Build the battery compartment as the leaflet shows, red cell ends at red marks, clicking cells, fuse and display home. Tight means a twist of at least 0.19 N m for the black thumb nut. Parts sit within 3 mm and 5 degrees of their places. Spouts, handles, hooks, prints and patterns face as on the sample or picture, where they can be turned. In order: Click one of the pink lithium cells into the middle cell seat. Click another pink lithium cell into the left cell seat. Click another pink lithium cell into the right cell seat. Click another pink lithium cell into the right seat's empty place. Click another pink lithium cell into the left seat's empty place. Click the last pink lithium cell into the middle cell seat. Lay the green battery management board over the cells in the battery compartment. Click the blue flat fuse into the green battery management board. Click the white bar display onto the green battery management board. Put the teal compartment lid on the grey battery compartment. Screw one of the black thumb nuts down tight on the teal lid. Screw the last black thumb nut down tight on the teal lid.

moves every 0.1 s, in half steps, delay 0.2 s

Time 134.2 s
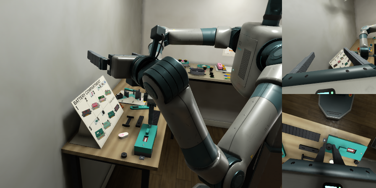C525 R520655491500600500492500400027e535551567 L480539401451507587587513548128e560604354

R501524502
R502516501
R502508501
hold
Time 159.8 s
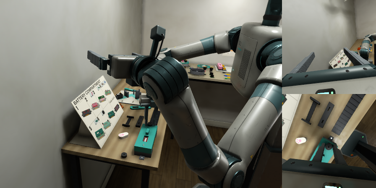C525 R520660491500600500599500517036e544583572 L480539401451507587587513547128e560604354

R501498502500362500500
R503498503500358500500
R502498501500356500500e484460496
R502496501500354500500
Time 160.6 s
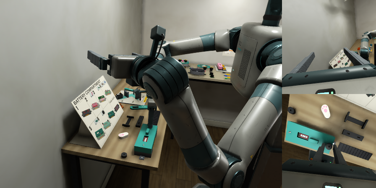C525 R519660491500600501492499600036e540572571 L480539401451507587587513548128e560604354

R503498503499354498500
R501498502500354500500
R502498499500354500500e489466491
R502498501500356500500
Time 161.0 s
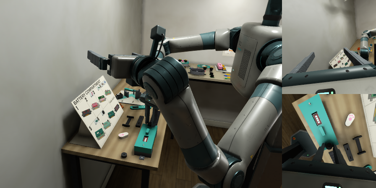C525 R520660491500600500422500563036e538566570 L480539401451507587587513548128e560604354

R502498501500356500500
R502498501500356500500
R503498503500356500500
R502496501500354500500e492472488
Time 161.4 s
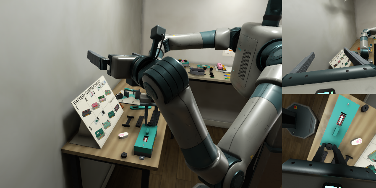C525 R520660491500600500401500486036e536561568 L480539400451507587587513548128e560604354

R502498501500354500500
R501498502500354500500
R502498501502356499500
R502498501502356499500
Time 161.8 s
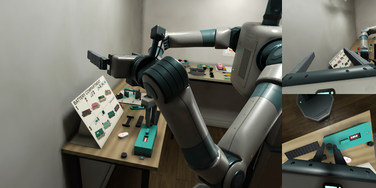C525 R520660491499600500442500418036e535557567 L480539401451507587587513548128e560604354

R502498501500356500500e492472486
R501498502500356500500
R503498503500354500500
R502496501500354500500
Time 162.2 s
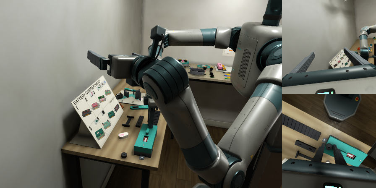C525 R519660491500600500519500402036e534553565 L480539401451507587587513548128e560604354

R502498501500362500500
R502498501500400500500
hold
hold
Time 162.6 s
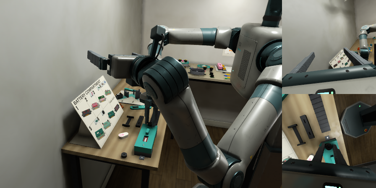C525 R519660491500600500583500445036e533549564 L480539401451507587587513548128e559604354

R502498501500494500464
hold
hold
hold
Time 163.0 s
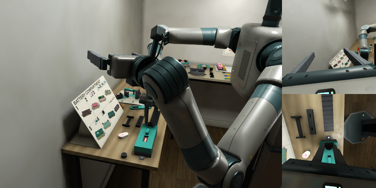C525 R520660491500600500591500459036e533548563 L480539401451507587587513548128e559604354

hold
hold
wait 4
R504500501500544500500e500502500
R504500501500590500500
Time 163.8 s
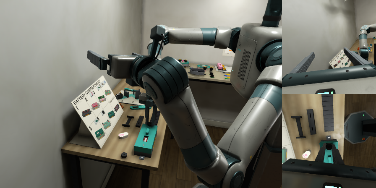C525 R519659491500600500591500459026e533548563 L480539401451507587587513548128e559604354

R504500501500626500500
R505500503500640500500
R503500503500644500500
R503500503500644500500
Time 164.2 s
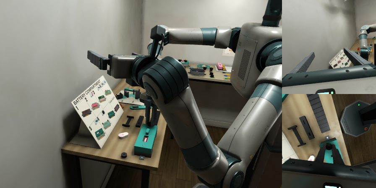C525 R519660491500600500570500428026e533549563 L480539401451507587587513548128e560604354

R503500503500646500500e504522507
R503498503500646500500
R503498503500646500500
R503498503500646500500
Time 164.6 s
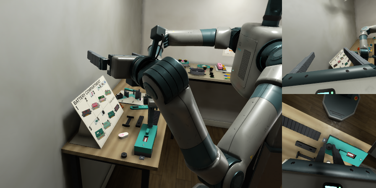C525 R519660491500600500497500400026e534553565 L480539400451507587587513548128e560604354

R503498503500646500500
R503498503500646500500
R503498503500646500500e509530508
R503498503500646500500
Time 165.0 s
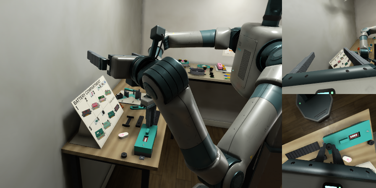C525 R519660491500600500425500434026e535557567 L480539400451507587587513548128e560604354

R505498503500646500500
R505498503500646500500e509530508
R505498503500646500500
R505498503500644500500
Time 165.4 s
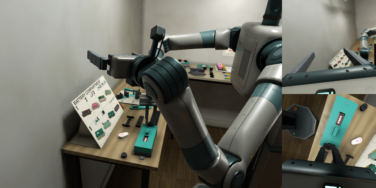C525 R519660491500600500400500510026e537562569 L480539401451507587587513548128e560604354

R505498503500644500500
R505498503500646500500e510532506
R505498503500648500500
R505498503500648500500
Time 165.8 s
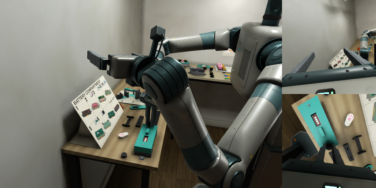C525 R519660491500600500438500579026e538567570 L480539401451507587587513547128e560604354

R505498503500648500500
R505498503500650500500
R503498503500652500500e513538502
R503498503500652500500
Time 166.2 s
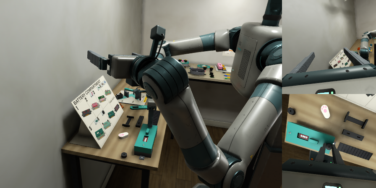C525 R519660491500600500513500599026e540572571 L480539401451507587587513548128e560604354

R503498503500654500500
R503498503500646500500
R502498506500610500500
R502498506500568500500
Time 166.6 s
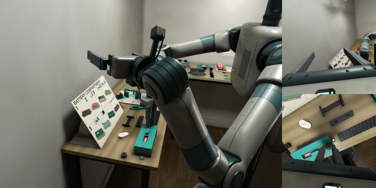C525 R520660491500600500580500560026e542578572 L480539400451507587587513548128e560604354

hold
hold
hold
hold
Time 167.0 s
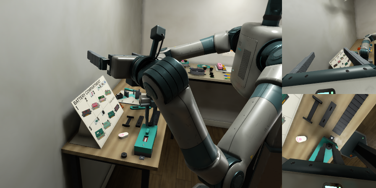C525 R519660490500600500598500519027e544583572 L480539400451507587587513548128e560604354

R504498505500504500510
hold
hold
hold
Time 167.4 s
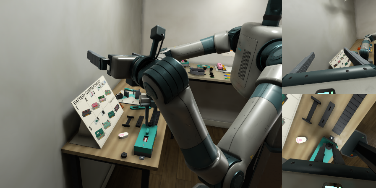C525 R519660491500600500599500517036e544583572 L480539400451507587587513548128e560604354

hold
hold
hold
R502472501e491480498 L505522517486502496460
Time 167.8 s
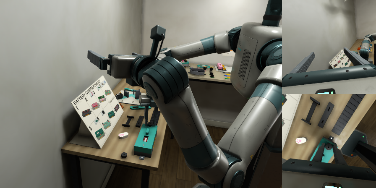C525 R520660491500600500599500516036e544583572 L480539401451507587587513547128e560604354

R502444508500502500500 L507548531474504491460
R497426540500508500500 L509584545463506486460
R491424579500516500500 L509610554460506484460
R485436615500524500500 L508626558458506485460e510506497
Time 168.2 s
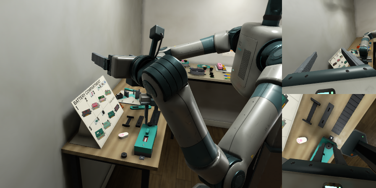C525 R519656491500600500599500516036e544580573 L480542402452513587588514546092e560603353

R483448632500526500500 L509632560458508485488e507510504
R482460640500528500500 L511634559458508485500e502510508
R482468640500528500500 L510634556458508483500e500510508
R482480636500526500500 L511636553458506483500e497508511
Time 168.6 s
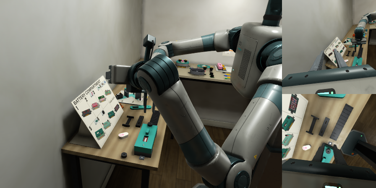C525 R517646506500600500600500505036e548573586 L481562411458536583591516539043e562604351

R486490625500526500500 L510634551458506483500e492508517
R487502601502526499500 L510634551458506485500e488508522
R492510575502526499500 L510634551458506485500e483508528
R496512543502520499500 L510634549458508485500e480508533
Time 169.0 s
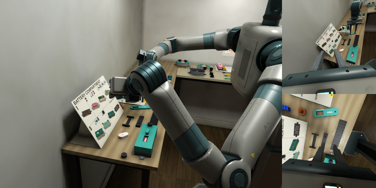C525 R514642528500600499599500490036e558569601 L482584420465558573593516532043e562605353

L509632545458506485500e477508538
R500502506500504500500 L511632545458506485500e473510543
L511632545458506485500e471512550
R502498501 L511632545458508483500e469508550
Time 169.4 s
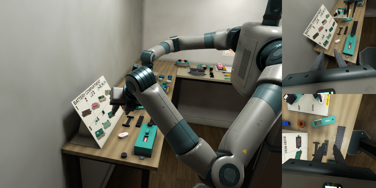C525 R513643538500600500597500478036e562569606 L483606428474576559596514525043e560607357

L511630545458508485500e464494543
L512630542458506485500e463492546
L511628538458506485500e463498558
L510620535458506485500
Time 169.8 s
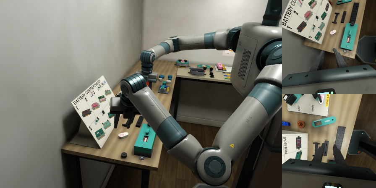C525 R513643538500600500597500477036e563569606 L484628436484590540598510518043e556608365

L509610531458506485500e458494570
L508590523458506485500e452478564
L507568510461506486500e449466554
L505540503473506491500e461472538
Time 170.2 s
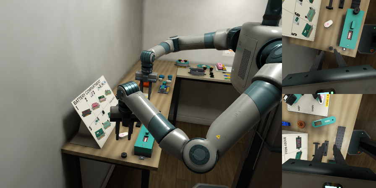C525 R513644538500600500597500477036e563569606 L486649442493598518599505513043e550608374

hold
hold
L504498499498500499500
L504498499
